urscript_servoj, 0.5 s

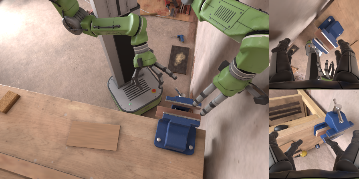R joints -35 -46 46 109 124 94 145, 421 -102 123, 65 -11 -75, 61 68 42, 126, tips 18 -98 131, 18 103 128, -18 44 147, -18 -44 147. L joints -19 44 44 21 126 140 -126, 637 8 260, 0 0 -100, -1 -100 0, 126, tips 18 74 147, 18 -74 147, -18 -74 147, -18 74 147. Torso joints 830. Camera 714 -310 760, -43 19 -88, 51 86 -7
servoj([-0.6112, -0.7994, 0.7961, 1.8971, 2.1605, 1.6328, 2.5264]) # right
rq_move(0) # right
set_thumb([0.018, -0.098, 0.131]) # right
set_index([0.018, 0.103, 0.128]) # right
set_middle([-0.018, 0.044, 0.147]) # right
set_ring([-0.018, -0.044, 0.147]) # right
servoj([-0.3286, 0.7677, 0.7712, 0.3677, 2.1960, 2.4494, -2.1998]) # left
rq_move(0) # left
set_thumb([0.018, 0.074, 0.147]) # left
set_index([0.018, -0.074, 0.147]) # left
set_middle([-0.018, -0.074, 0.147]) # left
set_ring([-0.018, 0.074, 0.147]) # left
set_torso([0.830])

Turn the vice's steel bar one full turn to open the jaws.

servoj([-0.9563, -0.8089, 0.7235, 1.8285, 2.0028, 1.4520, 2.3607]) # right
set_thumb([0.018, -0.097, 0.131]) # right
set_middle([-0.018, 0.045, 0.147]) # right
set_ring([-0.018, -0.045, 0.147]) # right
